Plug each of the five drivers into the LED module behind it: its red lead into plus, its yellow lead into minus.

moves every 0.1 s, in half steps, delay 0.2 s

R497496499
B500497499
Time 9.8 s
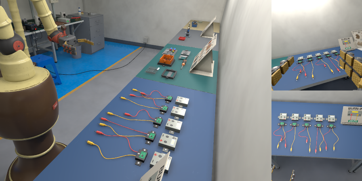C530 R430585515584507446446509417132e353486514

B502491495
R498498494 B503482491
B504472486
B506463482
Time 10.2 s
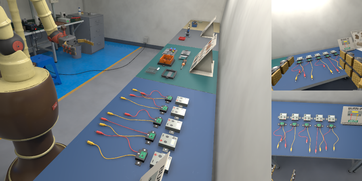C530 R430585512583507445445508417132e353486512

B507456478
B508449474
B509442471
B509438469
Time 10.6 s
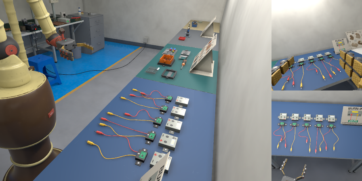C530 R433586492580507441441508420132e356486495

B509434467
B510432466
B510431466
B509432466
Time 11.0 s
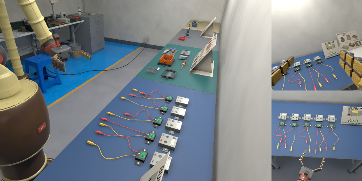C530 R436586451574507433433508427132e359486466

B509434467
B509437469
B509442471
B508448474
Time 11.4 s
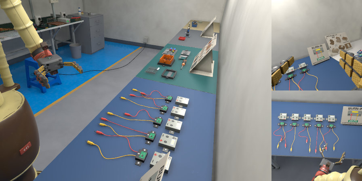C530 R434585411567507426426508434132e360486434

B507454477
B506462481
B504471486
B503480490
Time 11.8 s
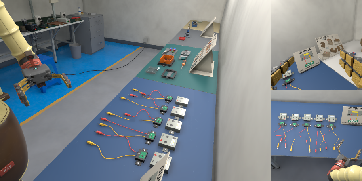C530 R431586382561507421421508440132e358486409

B502489494
hold
hold
hold
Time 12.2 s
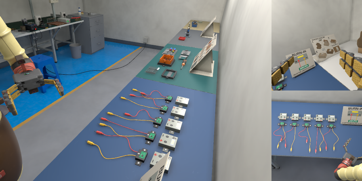C530 R428585372559507420419509442132e356486399

hold
hold
hold
hold
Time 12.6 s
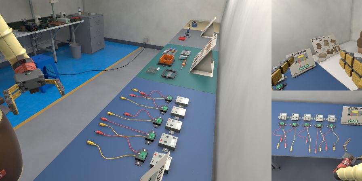C530 R429586372559507419419508442132e357486399

hold
R497498499
R497502497501502504500
R497510492501506510500
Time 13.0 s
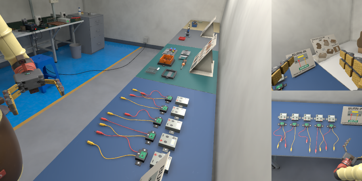C530 R429586372559507419419508442132e356486399

R499518490502508518500
R500528489505510526500
R501536491509512533500
R502544493512514540500
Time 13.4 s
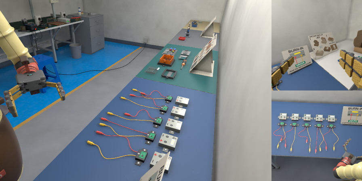C530 R429589371554513417416501445132e358486399

R503550497515512543500
R507556502520510546500
R512558511527506548500
R518560521533502546500
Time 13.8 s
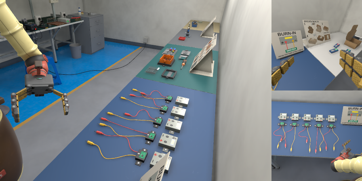C530 R430598370541532414414482452132e362485399

R528556531536498543500
R538552537539492539500
R551544544543486532500
R565536545545482525500
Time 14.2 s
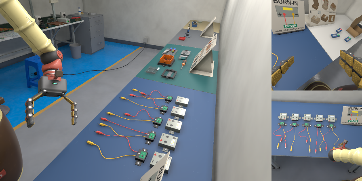C530 R435612374523561424423463448132e369484398

R575524544542480517500
R584514541539478508500
R589504537536476500500
R591494530532476495500
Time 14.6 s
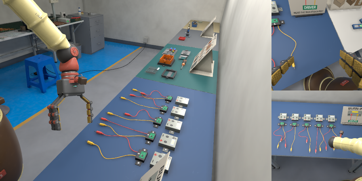C530 R451621385515586451439469427132e376483395

R588486520526478491500
R583480513521482488500
R572478507517484488500
R560480502512486487500
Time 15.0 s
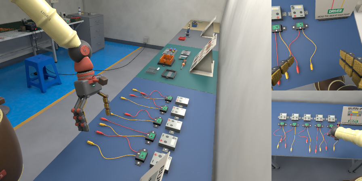C530 R471620391524593474452488413132e381483391

R545482501509490488500
R527486499506494492500
R510492499
hold
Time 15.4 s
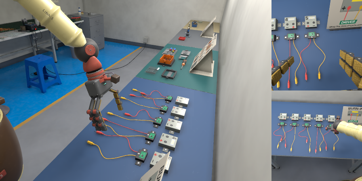C530 R484617392533593484460499408132e384483388

R497496499
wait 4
R493494498
hold
R495494498
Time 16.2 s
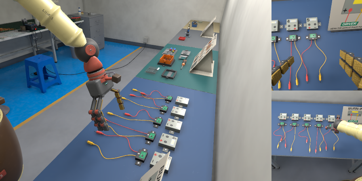C530 R485617392534593485461500408132e384483388

hold
hold
R494500500503500501460
R479514505505500507460
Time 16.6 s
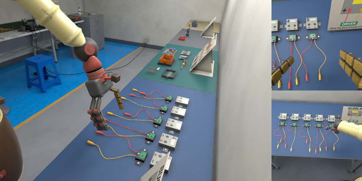C530 R485616391534593485461500408132e383483387

R461532509507500514460
R445550517510500524500
R435560521515500531500
R431568522516502533460
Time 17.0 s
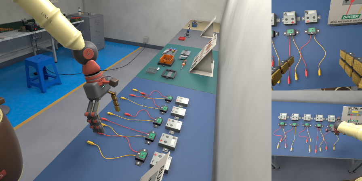C530 R479622393527596488460500408132e385483388

R433570519516502533460
R442568516514500529460
R456560513513500525460
R473548507508500518460
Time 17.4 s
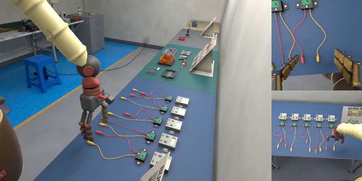C530 R467635397506600497459500409108e393488388

R486534503507500513460
R494516500504500505460
R497502499501500502460
R497496499500500500460
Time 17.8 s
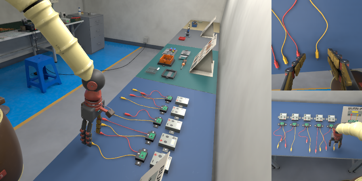C530 R461647399491600504460500409071e402495388

R497496499500500500468
hold
hold
hold
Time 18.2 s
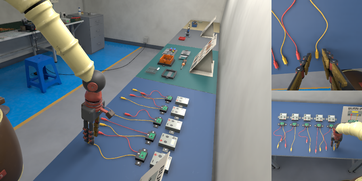C530 R461647399490599504459500409030e403496388

R499512498
R502528495
R501528496500498500500
R499518498
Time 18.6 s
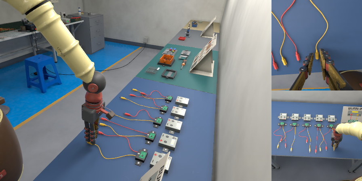C530 R461650399490599504459500409021e404497388

R498506501
hold
hold
hold
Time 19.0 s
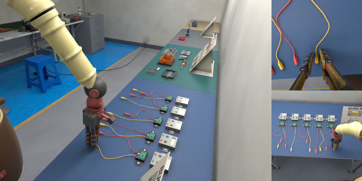C530 R462654399490599504460500408021e407500388

R497498499
R497500499
R496500499
R494500500
R494502502
